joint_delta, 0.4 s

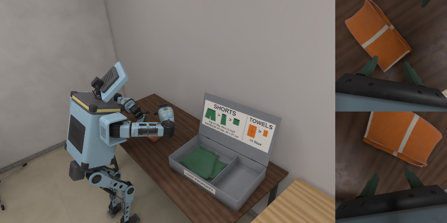R joints 101 40 -86 100 78 -80 -68, 520 -170 115, 8 11 -99, 78 61 13, 70. L joints 94 16 -88 113 52 -85 44, 422 -35 107, 30 -19 -94, -78 -62 -13, 70. Torso joints 428. Base. Camera -451 -1432 1267, 53 66 -53, 74 -67 -9

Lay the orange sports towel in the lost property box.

R468533505586472542684500 L507545483515523558352500 B500500500
